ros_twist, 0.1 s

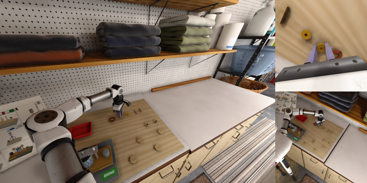R 791 -115 34, 0 0 -100, -83 56 0, 26. Base. Camera 254 -35 557, 79 -33 -51, -39 -92 0

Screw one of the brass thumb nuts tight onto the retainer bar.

twist: {linear: {x: -0.096, y: 0.067, z: 0.132}, angular: {x: 0.00, y: -0.01, z: 0.38}}
gripper: {position: 0.013}
cmd_vel: {linear: {x: 0.000, y: 0.000}, angular: {z: 0.00}}
